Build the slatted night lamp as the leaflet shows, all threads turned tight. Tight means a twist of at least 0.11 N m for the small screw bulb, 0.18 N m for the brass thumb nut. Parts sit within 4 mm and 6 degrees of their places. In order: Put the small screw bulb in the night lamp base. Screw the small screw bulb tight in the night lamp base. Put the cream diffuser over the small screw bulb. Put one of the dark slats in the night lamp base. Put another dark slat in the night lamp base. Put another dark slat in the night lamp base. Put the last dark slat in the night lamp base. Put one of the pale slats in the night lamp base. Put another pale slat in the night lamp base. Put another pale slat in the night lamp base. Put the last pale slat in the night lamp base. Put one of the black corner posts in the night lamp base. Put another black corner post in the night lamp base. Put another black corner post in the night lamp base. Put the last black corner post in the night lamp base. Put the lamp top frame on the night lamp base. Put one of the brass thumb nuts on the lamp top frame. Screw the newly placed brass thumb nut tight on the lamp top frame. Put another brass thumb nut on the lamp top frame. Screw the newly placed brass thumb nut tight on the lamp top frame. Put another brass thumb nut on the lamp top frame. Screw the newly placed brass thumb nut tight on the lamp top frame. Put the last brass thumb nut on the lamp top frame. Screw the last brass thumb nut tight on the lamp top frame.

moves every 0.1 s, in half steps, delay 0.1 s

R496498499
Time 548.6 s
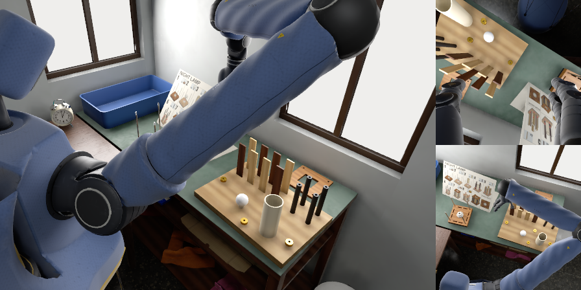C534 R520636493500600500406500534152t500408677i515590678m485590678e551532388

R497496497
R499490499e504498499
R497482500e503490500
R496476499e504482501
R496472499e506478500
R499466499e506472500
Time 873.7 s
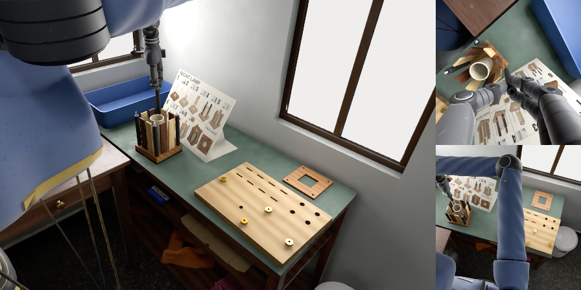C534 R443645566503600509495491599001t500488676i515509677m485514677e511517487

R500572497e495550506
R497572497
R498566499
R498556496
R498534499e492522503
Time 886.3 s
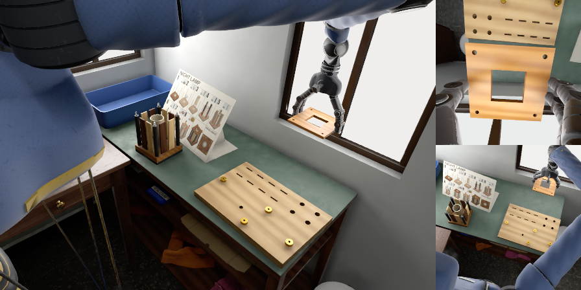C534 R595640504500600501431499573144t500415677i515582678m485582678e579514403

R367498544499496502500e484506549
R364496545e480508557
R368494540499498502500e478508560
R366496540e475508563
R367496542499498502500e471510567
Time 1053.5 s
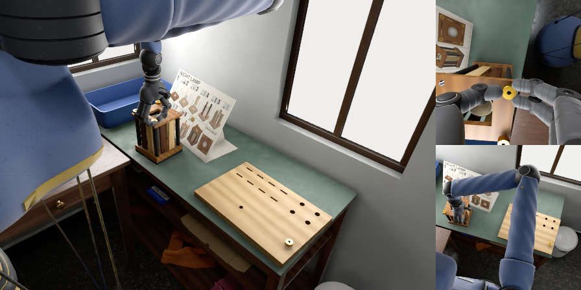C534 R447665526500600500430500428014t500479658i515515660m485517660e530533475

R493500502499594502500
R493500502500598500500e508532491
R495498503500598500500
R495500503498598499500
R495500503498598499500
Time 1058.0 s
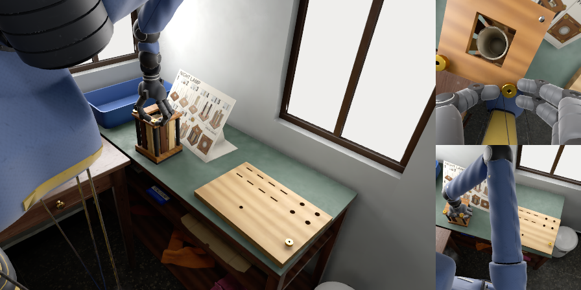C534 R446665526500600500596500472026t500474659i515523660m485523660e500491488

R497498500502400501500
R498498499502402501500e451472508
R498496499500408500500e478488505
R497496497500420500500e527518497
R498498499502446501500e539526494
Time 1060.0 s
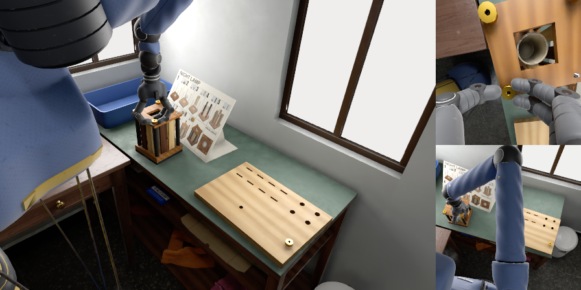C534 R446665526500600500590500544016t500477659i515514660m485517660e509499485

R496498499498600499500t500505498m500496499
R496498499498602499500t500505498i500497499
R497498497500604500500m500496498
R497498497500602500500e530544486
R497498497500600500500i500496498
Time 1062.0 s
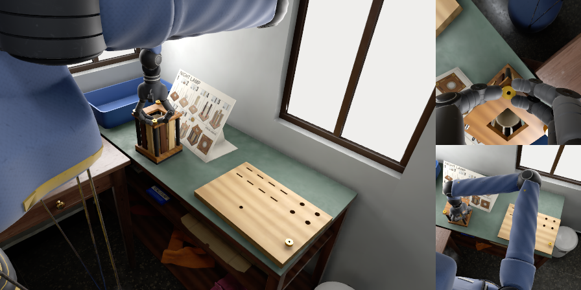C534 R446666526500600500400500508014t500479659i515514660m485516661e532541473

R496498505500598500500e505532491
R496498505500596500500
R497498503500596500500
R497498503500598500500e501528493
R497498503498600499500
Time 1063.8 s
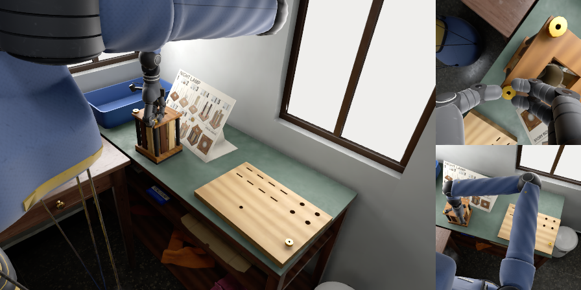C534 R446666526500600500520500598014t500478659i515513660m485516661e533546472

R500494500501466498500t500499500i500501500m500501500e490448515
R500494500501440498500t500497500i500502500m500502500
R497496500500418500500t500496499i500504499m500504499e491462511
R496498499500404500500t500495499i500507499m500507499
R497496500500404500500t500499500i500508500
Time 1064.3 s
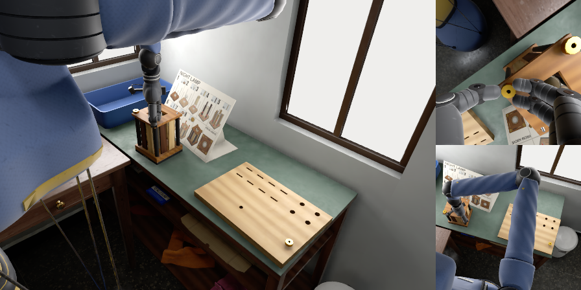C534 R446665526500600500479500598020t500475659i515516660m485518661e530536475

R497498500500412500500t500501500m500503500e499490502
R497498500500414500500i500502500
R497498497500408500500
R496496499500404500500e488464511
R497498500500402500500
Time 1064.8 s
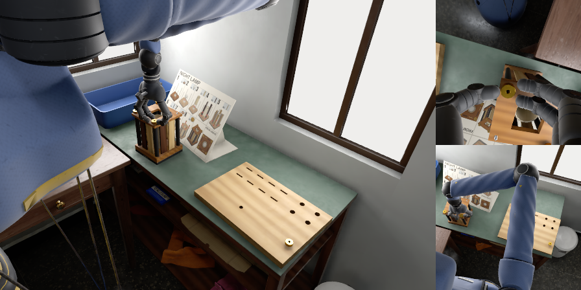C534 R446665526500600500408500538026t500474658i515523660m485524660e527527477

R497498500501400498500e481460513
R497498497501402498500
R497496500500402500500e480462512
R497498500500400500500
R498498499500400500500e477460512
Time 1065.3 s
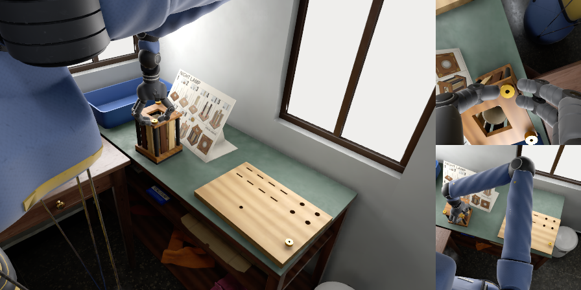C534 R446665526500600500410500456026t500475658i515523660m485524660e523518480

R498498499500400500500
R496496499500400500500e471458512
R497498497500402500500
R498498499500402500500e470460511
R497498500502402501500
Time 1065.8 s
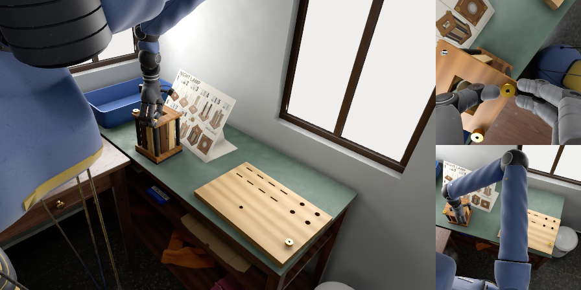C534 R446665526500600500484500401026t500475658i515523660m485524660e515507483

R497496500502400501500
R497498497500402500500e464464511
R497496500500410500500e489490504
R497498500500424500500e528530492
R500498500500454500500e532534490
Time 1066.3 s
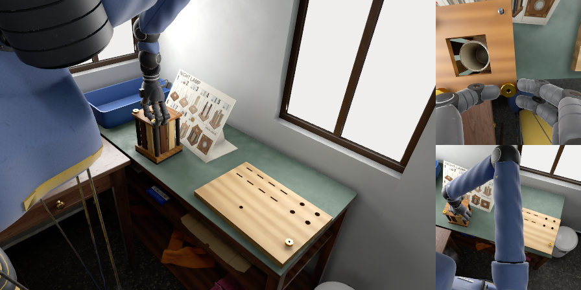C534 R446665526500600500569500427026t500475658i515523660m485524660e507498486

R500498497500482500500
hold
R496498499
hold
hold
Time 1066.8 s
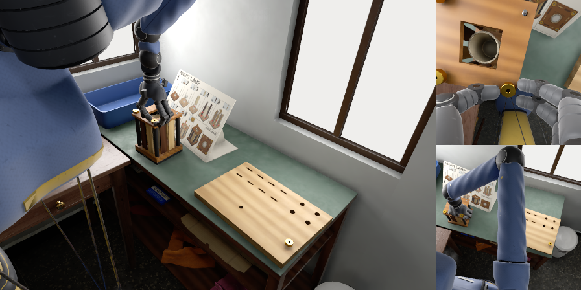C534 R446665526500600500583500444026t500475658i515523660m485524660e511501485

R497502500t500505500i500495500m500495500e508520499
R497506500500502500500e515530497
Rt500505500i500495500m500495500e521530494
R497500500501502498500t500498500i500495500m500495500e518528494
R498498499501504498500i500495500m500495500
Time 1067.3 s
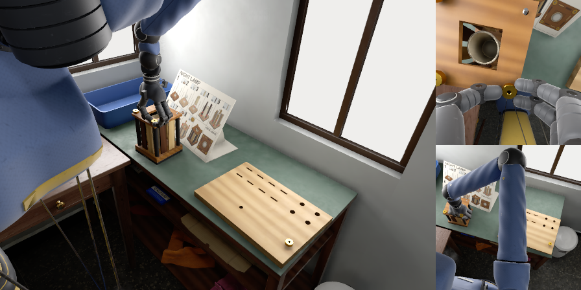C534 R446666526500600500582500443018t500479658i515519660m485519660e514505484

Rt500498500i500495500m500495500
R496498499500502500500i500501500m500495500
R494498500500504500500t500504499i500498499m500498499
R494498500500514500500t500509496i500494496m500495496
R497498500500528500500t500514493i500489494m500491494
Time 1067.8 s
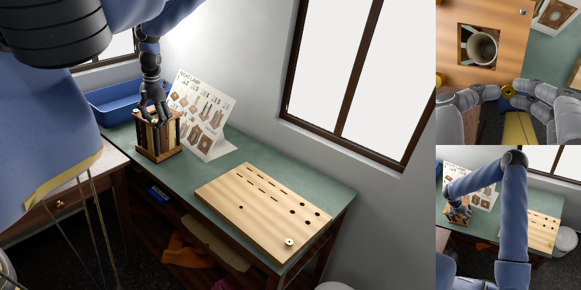C534 R446666526500600500580500441015t500477659i515516660m485514661e516507483

R497498500500538500500t500513493i500488494m500490494
R497496500500544500500t500512494i500489495m500490495
R496496499500548500500t500512494i500489495m500489495
R496498499498550499500t500513494i500489495
R496496499498548499500t500513493m500488494e507520498
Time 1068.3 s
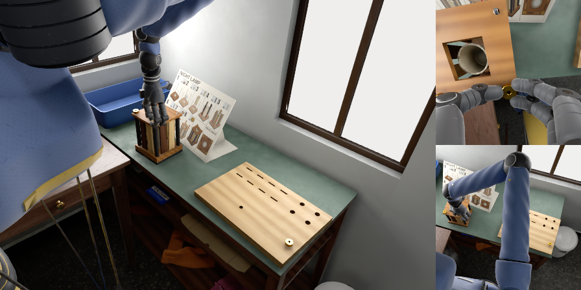C534 R446666526500600501555501416011t500480658i515514659m485514659e519513482

R496498499500546500500
R496498499500536500500
R497498497500524500500
R496498499500518500500
R496498499501518498500
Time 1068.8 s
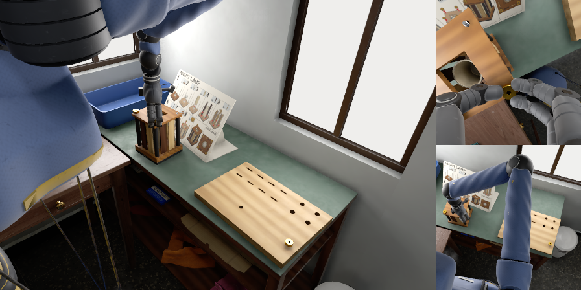C534 R446666526500600500523500403011t500480658i515513660m485514660e522517481

R497498500500498500500
hold
hold
hold
hold
Rt500511494i500491495m500490495
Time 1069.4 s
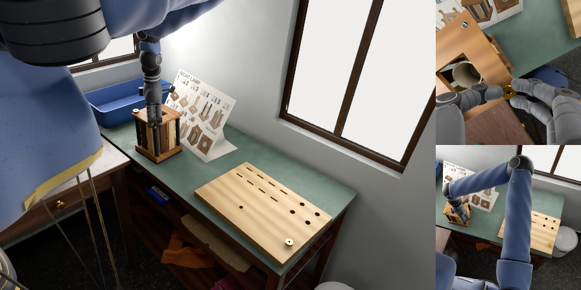C534 R446666526500600500521500402011t500480658i515513660m485514660e522517480

Rt500505498i500496498m500496498
Rt500499500i500501500m500501500
Rt500498500i500502500m500502500
Rt500497500i500503500m500502500
Rt500496500i500504500m500503500
Rt500491501i500512500m500511500
Rt500495500i500513499m500512499
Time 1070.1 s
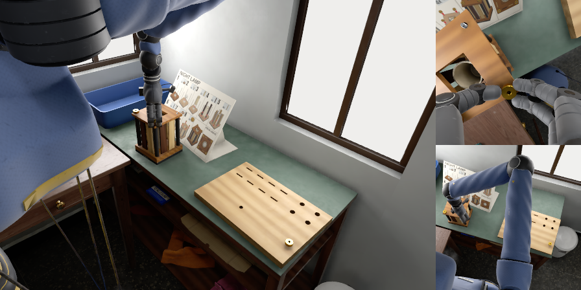C534 R446666526500600500521500402020t500475658i515518660m485518660e522517480

Rt500498500i500508500m500507500
Ri500502500
R498496499t500501500
R497476497i500499500
R498450496
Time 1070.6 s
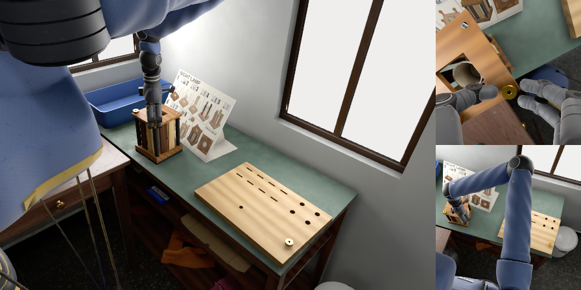C534 R446666526500600500521500402033t500472658i515528660m485527660e522517480

R524438475500498500500
R553444448500492500500e554448452
R575474427500490500500
R587506417498488499500
R593528413498486499500e578506430
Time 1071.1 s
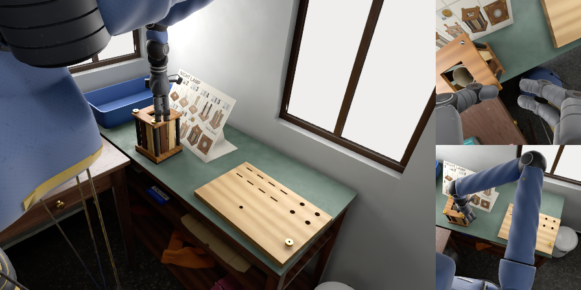C534 R457654516500600501525501403033t500472658i515527660m485527660e533506470

R588530415500486500500e578508424
R590530414500488500500e579510417
R591530412498488499500e573512415
R592530411498486499500e574510408
R590528414498486499500e567514407
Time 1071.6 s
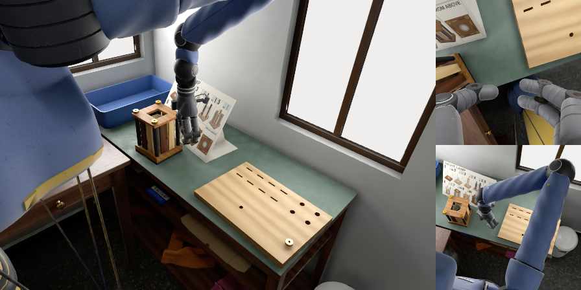C534 R483663493500600501537501407032t500472658i515527660m485527660e554508449

R593528413498488499500e565512400
R591532412500488500500e560512396
R590528416500488500500
R590530414498486499500
R590530414498486499500e546514384
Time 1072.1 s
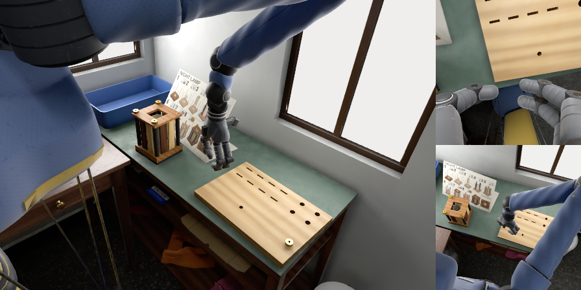C534 R509671469500600500548500413032t500472658i515527660m485527660e572510421

R591528415501488498500e539508383
R593528413501488498500e536514375
R591526415501488498500e533522363
R590528414500488500500e526532359
R594530412498486499500e519538355
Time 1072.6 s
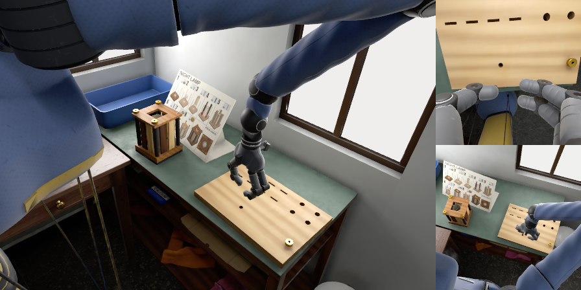C534 R534680445500600501559501419032t500472658i515527660m485527660e582514388

R591530415500486497500e510538356
R589528418501488498500e501534369
R581538424500490497500e497548381
R569548435500490497500e495548414
R549552452500492497500e496538452
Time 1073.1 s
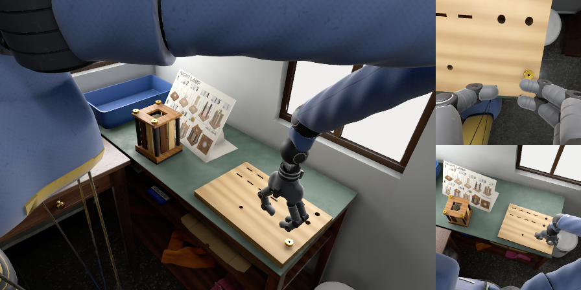C534 R561691420500600500569500428032t500472658i515527660m485527660e584526347

R524548475e497544473
R507528495e498534487
R500512497
R496498499
hold
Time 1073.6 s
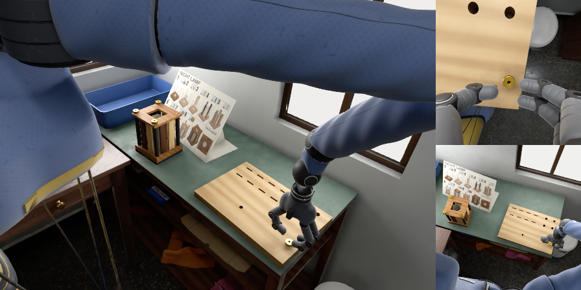C534 R567700415500600500571500430032t500472658i515527660m485527660e584533344

hold
hold
hold
R497496503
hold
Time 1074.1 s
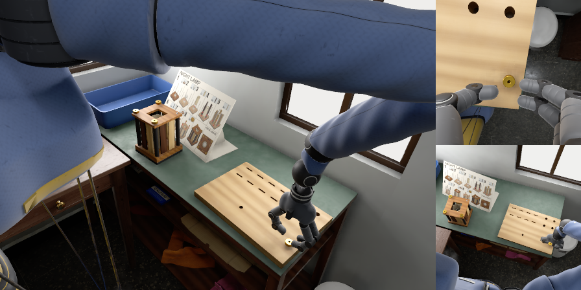C534 R567700416501600500571500430032t500472658i515527660m485527660e584533344

hold
R497500500
R500514503e499522502
R503530505499500502500e499536504
R502538501e497544503
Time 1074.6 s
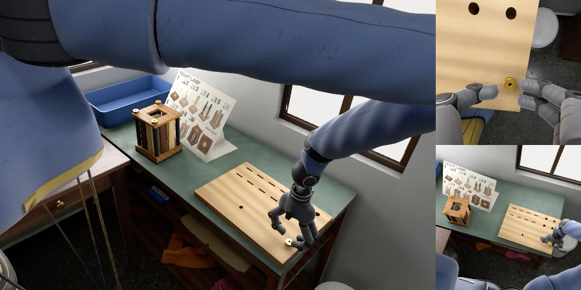C534 R567703416500600500571500430032t500472658i515527660m485527660e584534344

R499532502e497538495
R498516499e497524495
hold
hold
R497498500
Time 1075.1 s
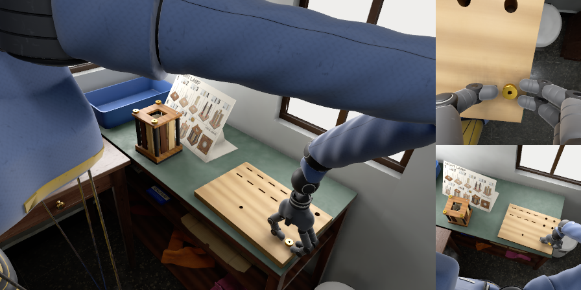C534 R567709417500600500571500430032t500472658i515527660m485527660e583542345

Rt500504500i500496500m500496500
Rm500495500
Rt500504500i500495500m500495500
Rt500503500i500496500m500495500
Ri500496500m500495500
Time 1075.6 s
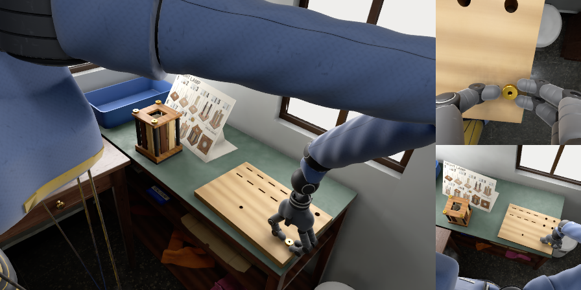C534 R567709417500600500571500430022t500477658i515522660m485521660e583542345

Rt500503500i500496500m500495500
Rt500503500i500496500m500495500
Rt500504500i500496500m500495500
Rt500499500i500495501m500500499
Rt500500499i500499500m500499499
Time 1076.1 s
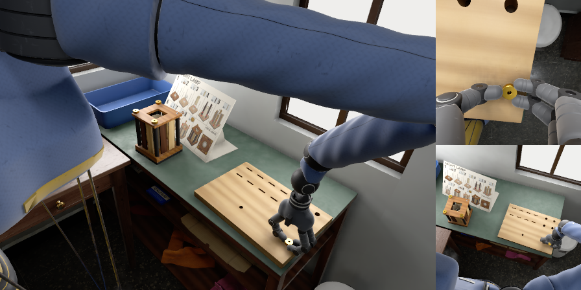C534 R567709417500600500571500430015t500479659i515517660m485516661e583542345

Rt500503498i500499499m500496498
Rt500506497i500498498m500495498
R497494500
R497484500t500505498i500496498
R498476499m500495498e497502476
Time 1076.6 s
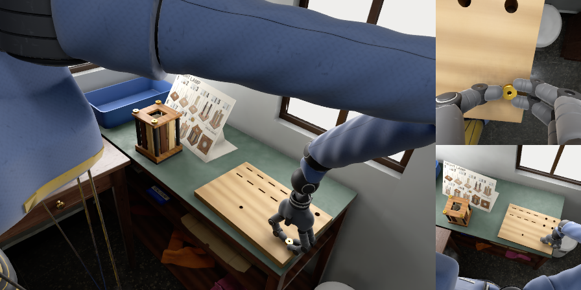C534 R567708417500600500571500430013t500480658i515516660m485516660e583541344

R498474499e495508472
R497478497500498500500e497502476
hold
R499494502
hold
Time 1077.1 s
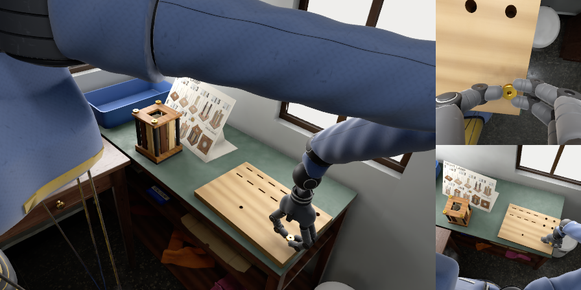C534 R567704417500600500572500430013t500480658i515516660m485515660e582542339

hold
hold
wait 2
R497496497
hold
hold
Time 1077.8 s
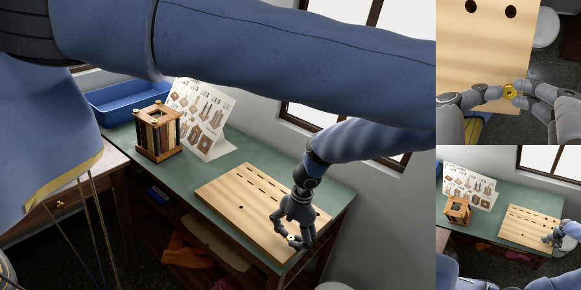C534 R567704416500600500572500430013t500480658i515516660m485515660e582541339

hold
R483490520500496500500e499516502
R464480543501490498500e500522518
R444470565500484500500
R433464585500480500500
R426460595500478500500i500496498
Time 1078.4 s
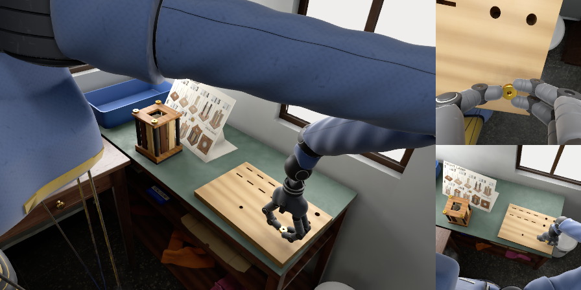C534 R559699427500600501577501437013t500480658i515516660m485515660e583544348

R422460597500478500500m500496499e507496603
R422460594498478499500e504496606
R422458597500476500500e499494609
R423460592499476502500
R425458594499478502500
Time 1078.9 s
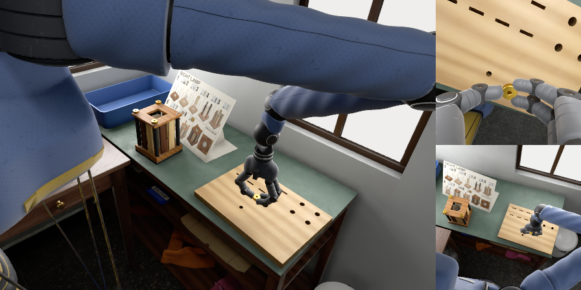C534 R541690451500600501588500453013t500480658i515516660m485516660e584543372

R424458595500478500500
R422458597500478500500
R422458597500476500500e472486616
R424460595500476500500e465482618
R424460595500478500500
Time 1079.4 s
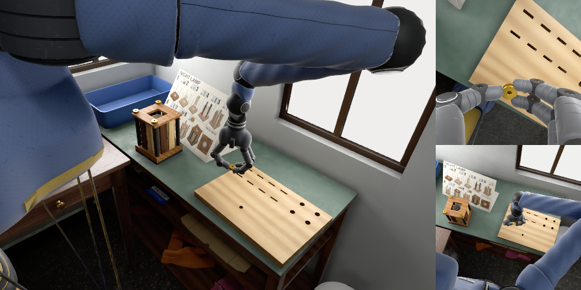C534 R518678480500600500597500476013t500480658i515516660m485516660e577540410

R424460595500478500500
R424458595500476500500
R425460594500478500500
R423458592500478500500
R425460591501478498500e438462600
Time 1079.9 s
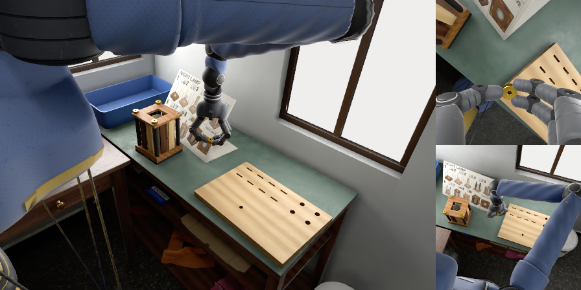C534 R500669504500600500600500495013t500480658i515516660m485516660e566536433

R426460592501478498500e434458596
R422458597500478500500m500495498e428468594
R422462597500476500500t500504499
R425468594501476498500
R428482591503478500500
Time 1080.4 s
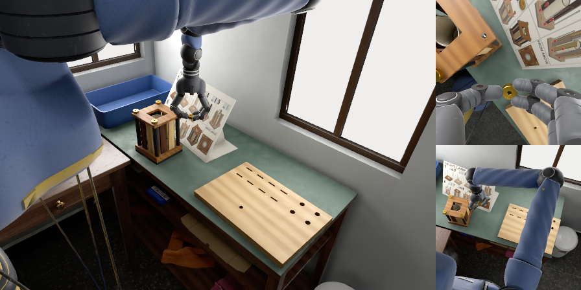C534 R480659530500600499599500516013t500480658i515516659m485515660e547528460

R434504580502480501500
R454524553500486500500t500505498
R479532524t500506497i500495497m500494497
R493522505503500500500t500507497
R497506500t500506498i500496498m500495497
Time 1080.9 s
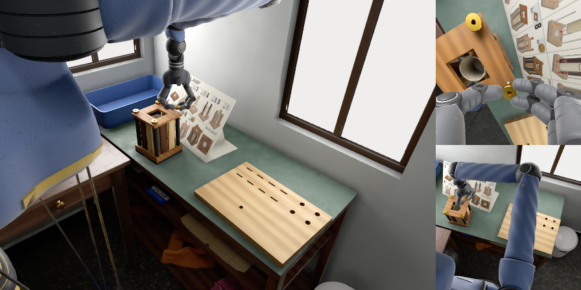C534 R466662548500600499595500531013t500480659i515516659m485515660e531530475

Rt500505498
Rt500504498i500497499
Rm500496498
hold
hold
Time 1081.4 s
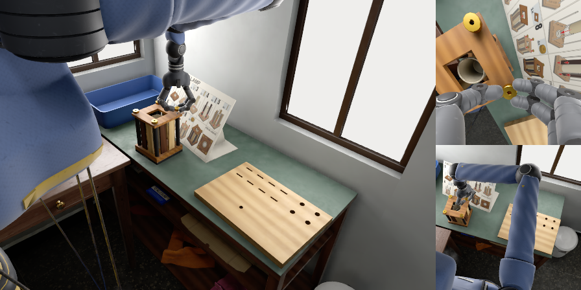C534 R466663548500600500595500531013t500480659i515516659m485515660e531531475

R498500499
hold
hold
hold
R496498499t500504498
R497502497t500503498
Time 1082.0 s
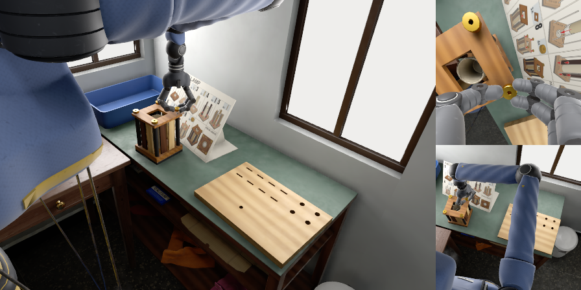C534 R466663548500600500595500531013t500480659i515516659m485515660e531531475

R498504496i500498499m500497499
R498504496500504500500t500503499
R498502499500518500500
R497500500500542500500
R497500500500558500500
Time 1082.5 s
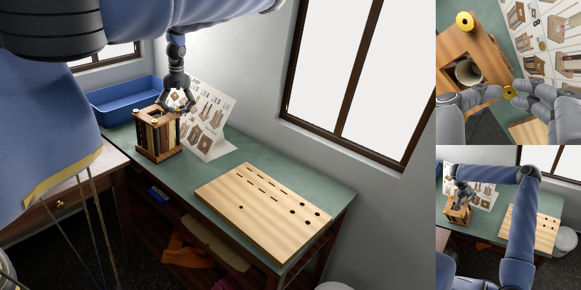C534 R466664548500600500598500521014t500480659i515516659m485515660e531532474

R498500499498564499500t500504498
R497500500498564499500m500496498
R497502500501564498500
R497500500501564498500i500497499
R498500499500564500500
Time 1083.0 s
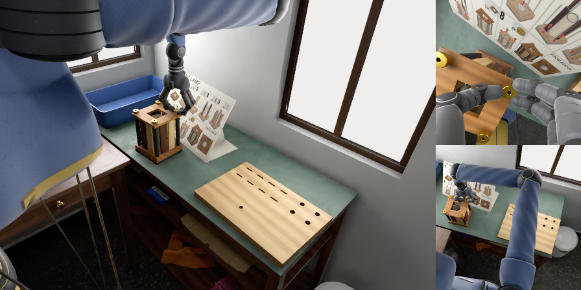C534 R466665548500600500592500461013t500480659i515516659m485515660e532540473

R498498499500564500500
R498500499498564499500
R498500499498564499500
R498500499500566500500
R500502500500564500500
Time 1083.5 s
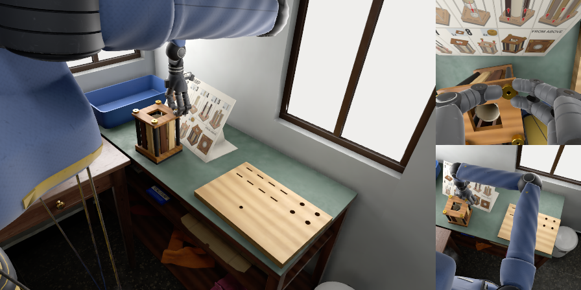C534 R466665548500600500553500415013t500479659i515515659m485515660e533547471

R500502500500564500500
R498500499501564498500
R500500500500566497500
R500500500498566499500
R500500500500564500500
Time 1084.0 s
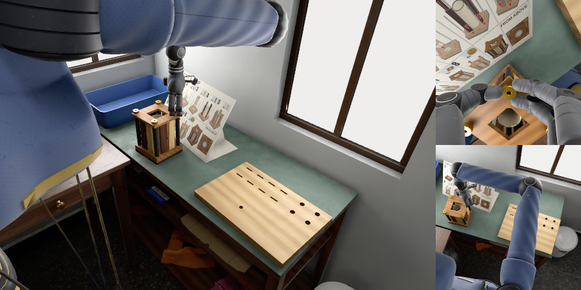C534 R466665548501600500494500400013t500479658i515515659m485515660e533553469

R500500500500564500500
R501500498500564500500
R501502498500564500500
R501502498500564500500
R500500500500564500500
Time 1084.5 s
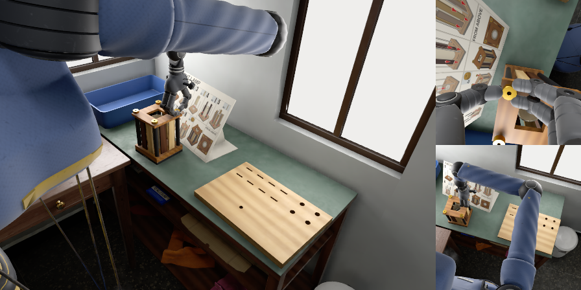C534 R466666548500600500438500422013t500480658i515515659m485515660e534559468

R501500498498564499500
R500500497498564499500
R498500499500564500500
R498502499500566500500
R500500497500566500500
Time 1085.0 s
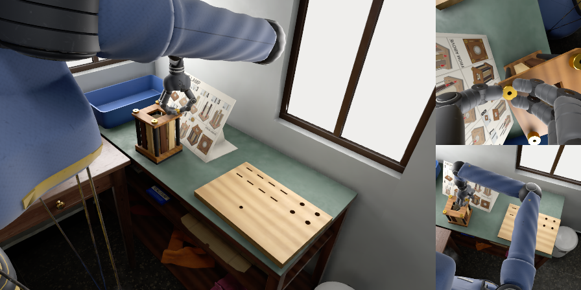C534 R467666548500600500404500472013t500480658i515516659m485515660e533564466

R500500497500564500500
R498500499498564499500
R498500499498564499500
R498502499500564500500
R498500499500564500500
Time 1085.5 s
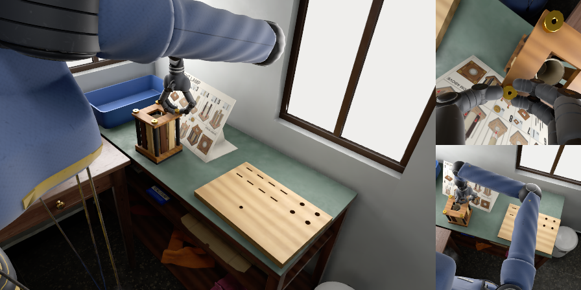C534 R467666548500600500406500533013t500480658i515516660m485515660e533565466

R498500499500564500500
R498502499500566500500
R498500499500566500500
R498500499498564499500
R500500500498564499500
